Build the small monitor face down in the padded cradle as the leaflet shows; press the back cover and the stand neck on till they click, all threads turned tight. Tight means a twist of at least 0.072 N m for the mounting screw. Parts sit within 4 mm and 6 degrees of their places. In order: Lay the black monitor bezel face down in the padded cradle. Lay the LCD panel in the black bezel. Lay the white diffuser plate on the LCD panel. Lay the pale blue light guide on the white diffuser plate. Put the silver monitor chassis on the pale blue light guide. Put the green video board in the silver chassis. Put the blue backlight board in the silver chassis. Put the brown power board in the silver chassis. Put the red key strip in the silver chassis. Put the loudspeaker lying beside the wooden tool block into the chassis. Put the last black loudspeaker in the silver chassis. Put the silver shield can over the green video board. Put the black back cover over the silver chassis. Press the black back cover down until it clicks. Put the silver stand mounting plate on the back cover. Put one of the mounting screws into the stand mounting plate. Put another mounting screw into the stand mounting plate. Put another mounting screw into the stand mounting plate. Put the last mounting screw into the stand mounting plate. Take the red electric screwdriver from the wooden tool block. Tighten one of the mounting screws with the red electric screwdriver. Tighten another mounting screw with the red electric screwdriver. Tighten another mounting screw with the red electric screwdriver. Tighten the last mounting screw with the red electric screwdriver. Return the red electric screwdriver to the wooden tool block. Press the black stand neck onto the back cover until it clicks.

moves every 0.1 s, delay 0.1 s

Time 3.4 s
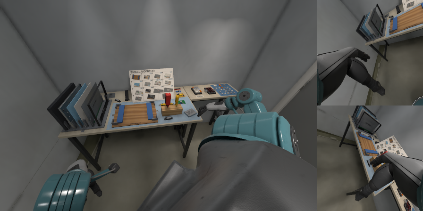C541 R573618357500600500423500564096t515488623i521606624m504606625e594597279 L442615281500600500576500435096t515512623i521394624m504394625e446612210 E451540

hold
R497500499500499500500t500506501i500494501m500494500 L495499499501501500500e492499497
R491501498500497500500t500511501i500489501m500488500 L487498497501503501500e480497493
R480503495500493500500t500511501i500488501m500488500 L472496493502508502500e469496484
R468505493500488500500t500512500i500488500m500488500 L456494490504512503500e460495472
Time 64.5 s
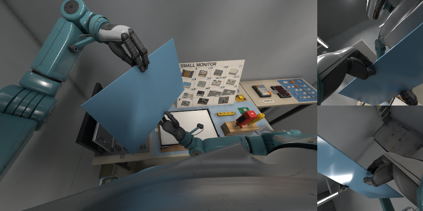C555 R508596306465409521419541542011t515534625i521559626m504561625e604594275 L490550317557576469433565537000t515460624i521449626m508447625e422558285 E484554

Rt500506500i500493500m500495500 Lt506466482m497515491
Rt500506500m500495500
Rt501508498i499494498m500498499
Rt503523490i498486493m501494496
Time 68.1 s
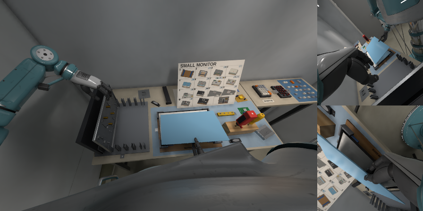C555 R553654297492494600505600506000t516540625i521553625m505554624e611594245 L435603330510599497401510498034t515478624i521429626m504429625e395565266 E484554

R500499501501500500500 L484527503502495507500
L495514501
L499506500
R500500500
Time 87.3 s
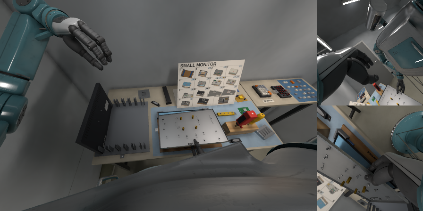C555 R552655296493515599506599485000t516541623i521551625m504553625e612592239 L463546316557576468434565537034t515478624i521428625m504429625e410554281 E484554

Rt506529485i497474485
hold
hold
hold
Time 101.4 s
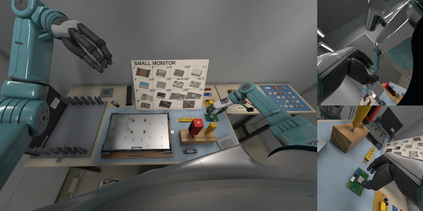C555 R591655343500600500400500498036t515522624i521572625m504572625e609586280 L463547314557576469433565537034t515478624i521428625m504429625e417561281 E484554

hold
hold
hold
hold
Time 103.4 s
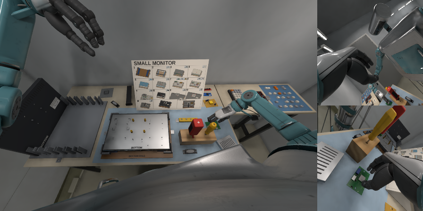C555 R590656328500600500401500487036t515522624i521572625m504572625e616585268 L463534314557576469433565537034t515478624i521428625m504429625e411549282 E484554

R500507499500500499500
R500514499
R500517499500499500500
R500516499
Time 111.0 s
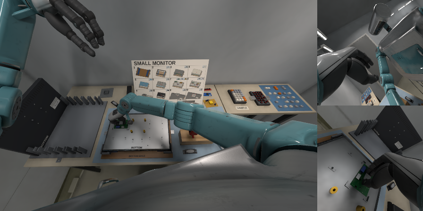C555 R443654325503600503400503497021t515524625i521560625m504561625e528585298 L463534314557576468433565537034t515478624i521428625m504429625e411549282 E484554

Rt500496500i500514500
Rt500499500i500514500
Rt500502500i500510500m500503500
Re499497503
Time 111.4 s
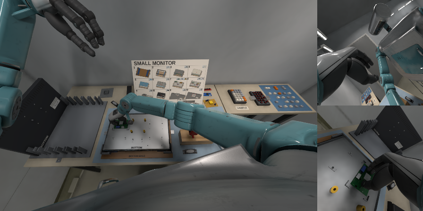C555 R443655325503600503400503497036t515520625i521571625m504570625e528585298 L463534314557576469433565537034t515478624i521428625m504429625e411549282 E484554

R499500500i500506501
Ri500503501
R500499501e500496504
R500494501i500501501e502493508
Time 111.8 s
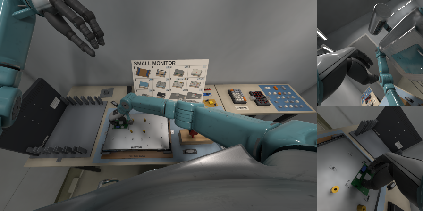C555 R443654324503600503400503497036t515522625i521575625m504571625e528585299 L463534314557576469433565537034t515478624i521428625m504429625e411549282 E484554

R499486501i500500501e506490512
R499481501i500498501e507488514
R500482500i500496500e507487514
R501486499i500496499e505489510
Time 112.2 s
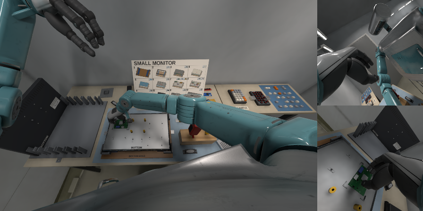C555 R443650325503600503400503497036t515522624i521576626m504571625e531581303 L463534314557576468433565537034t515478624i521428625m504429625e411549282 E484554

Ri500497499e502495505
R500498500
hold
hold
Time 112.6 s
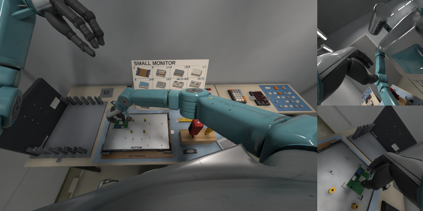C555 R444646325503600503400503497034t515522624i521572625m504571625e532578306 L463534314557576469433565537034t515478624i521428625m504429625e411549282 E484554

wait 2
Rt500497501i500505502m500496498
Rt500486502i498516502m501483487
Rt500475500i496526500m501474469
Rt500471498i494527497m502477460
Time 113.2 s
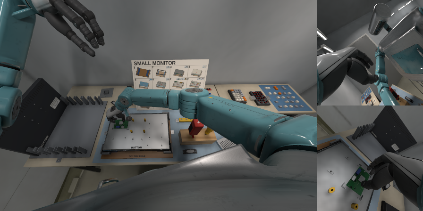C555 R444646325503600503400503497038t515518626i521578627m504565622e532578306 L463534314557576469433565537034t515478624i521428625m504429625e411549282 E484554

Rt500478497i496519497m501489468
Rm501498480
Rm500500490
hold
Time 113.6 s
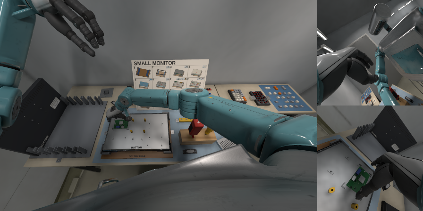C555 R444646325503600503400503497070t515489623i516604624m506543580e532578306 L463534314557576469433565537034t515478624i521428625m504429625e411549282 E484554

R501500500t500502501i499497501
R506498500t500508501i500491501
R514496501500501500500t500511501i500487501
R528492502t500513501i500488500
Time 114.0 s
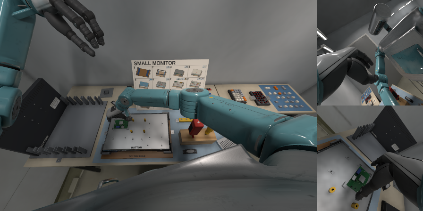C555 R444646324503600503400503497067t515490624i515601625m506543575e533578306 L463534314557576469433565537034t515478624i521428625m504429625e411549282 E484554

R541488502499502500500i500489500
R553483502499503500500i500489500
R560481502499503501500t500503498i500488500
R564480502499503500500t500507499i500489500e568489506
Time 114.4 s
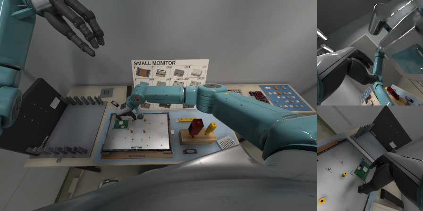C555 R460641325503600503400503500045t515503625i515585626m506543575e552578312 L463534314557576469434565537034t515478624i521428625m504429625e411549282 E484554

R565480502499504500500t500510500i500488500e566485501
R565480503499504500500t500511500i500495500e564482495
R565480503498503500500t500511500i500494500
R565480502498503500500t500510500i500496500
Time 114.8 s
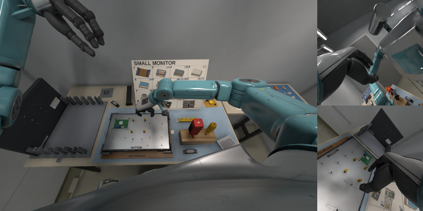C555 R487632326502600503400501505030t515512625i516572626m506543575e580572312 L463534314557576469434565537034t515478624i521428625m504429625e411549282 E484554

R565480502499503500500t500510500
R565480503499503500500t500502500i500494499m500500499
R565481503499503500500t500501500i500499500
R565480503499503500500t500501500i500499500
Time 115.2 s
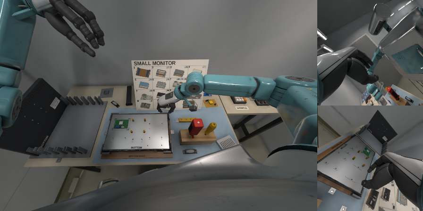C555 R514624328501600502400501510017t515523625i516568626m506543575e605563304 L463534314557576469434565537034t515478624i521428625m504429625e411549282 E484554

R563480503499503500500t500508499i500495499m500500499
R557482503499503501500t500503500i499501500m500500501
R548485502499503501500
R534490502499502500500
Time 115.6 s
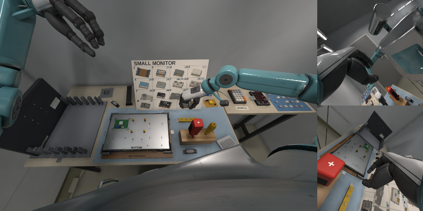C555 R540616329500600501401500514012t515527624i516564625m506543573e622551289 L463534314557576469434565537034t515478624i521428625m504429625e411549282 E484554

R521494502
R510498501
hold
hold
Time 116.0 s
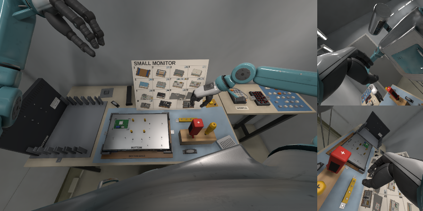C555 R550613329500600500401500516014t515526625i515568626m506543575e627547283 L463534314557576468433565537034t515478624i521428625m504429625e411549282 E484554

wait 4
R500500501
hold
hold
hold
R499502500 L500502500
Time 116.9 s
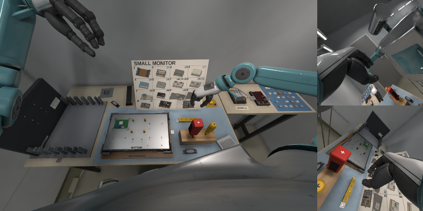C555 R550613329500600500401500516014t515526625i515568626m506543575e627547283 L463534314557576468433565537034t515478624i521428625m504429625e411549282 E484554

R499508500e500510500 L500508501e508516504
R500516500e501520500 L500517501e513530507
R501524500e501526500 L500524502e514538508
R500528501e500528500 L500527501e512538507
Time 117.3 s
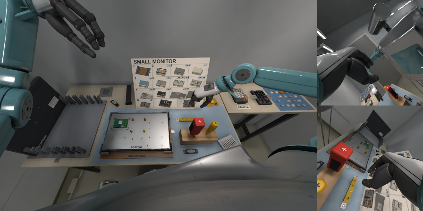C555 R550613328500600500401500516014t515526625i515568626m506543575e627546282 L464535313557576469433565537034t515478624i521428625m504429625e414551282 E484554

R500528500499500500500e500527501 L500528500e510536505
R500523499e500523501 L500523500e506530505
R500520500e501521500 L500521500e503527505
R500520500e501521500 L500520500e501527505
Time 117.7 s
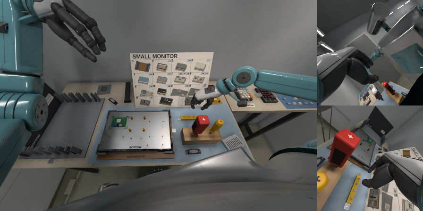C555 R551615326500600499401500516014t515526625i515568626m506543575e628548280 L464536311557576469433565537034t515478624i521428625m504429625e418556282 E484554

R500519500e501521500 L500519499e501526505
R500514500e502517499 L500513499e501522506
R500506499501500500500e501510499 L501506499
hold
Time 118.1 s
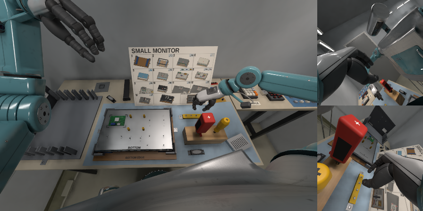C555 R552612323500600499401500516014t515526625i515568626m506543575e629547277 L465534308557576469433565537034t515478624i521428625m504429625e420557282 E484555

hold
R500501500 L500501499
hold
R500501501500501500500
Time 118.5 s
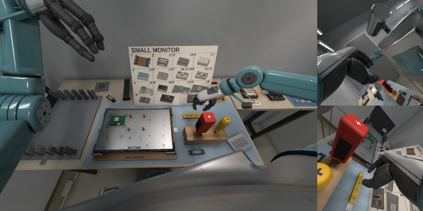C555 R552612323500600500401500516014t515526625i515568626m506543575e629548277 L465534308557576469433565537034t515478624i521428625m504429625e420558282 E484554

R504501503500503500500
R510502507500505500500
R519504515500510500500
R528505523500516500500
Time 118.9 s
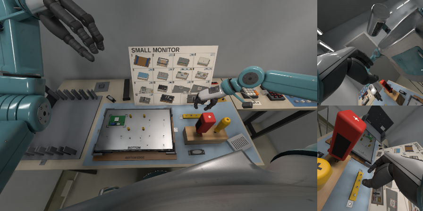C555 R555613325500600500402500521014t515526625i515568626m506543575e629547276 L465534308557576469433565537034t515478624i521428625m504429625e420558282 E484554

R537507530500522500500
R544508536500525500500
R548509539500527500500
R549509540500528500500
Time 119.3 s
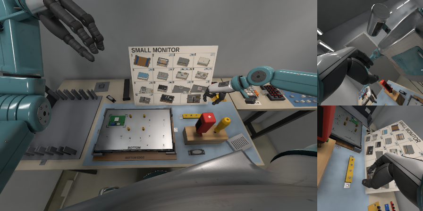C555 R571616339500600500414500551015t515526625i515568626m506543575e631543274 L465534308557576469433565537034t515478624i521428625m504429625e420558282 E484554

R549509539500528499500
R548510540500528499500
R543511542501528499500
R536512545501528499500
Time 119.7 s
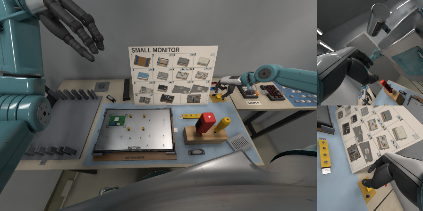C555 R591620356500600499442501581015t515526625i515568626m506543575e630545275 L465534308557576469433565537034t515478624i521428625m504429625e420558282 E484554

R524515551501528499500
R513518555501529499500
R505519555501528499500
R501519550501524499500
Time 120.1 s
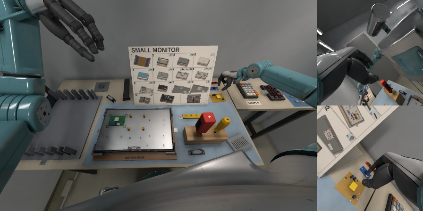C555 R600626377499600499479501598015t515526625i515568626m506543575e623559284 L465534308557576469433565537034t515478624i521428625m504429625e420558282 E484554

R499517533501516499500
R498514515
R499507504501502499500
R499503501 L500500500
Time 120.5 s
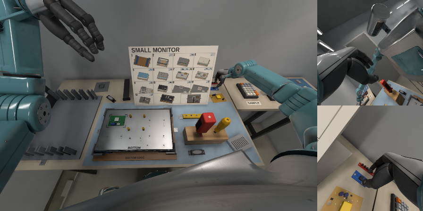C555 R600633388500600500498500600015t515526625i515568626m506543575e611568294 L465534308557576469433565537034t515478624i521428625m504429625e420558282 E484554

hold
hold
L500493500e496494500
L500485500e491485501
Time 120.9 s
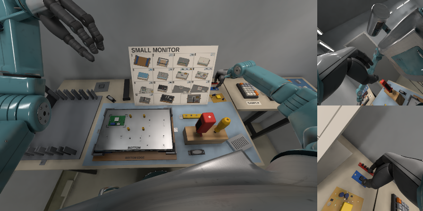C555 R600633388500600500498500600015t515526625i515568626m506543575e611568295 L465534308557576468434565537034t515478624i521428625m504429625e420558282 E484554

Re501496501 L500471500e487471501
L500458500e487459501
L500449499e490450501
L500452499e498455501
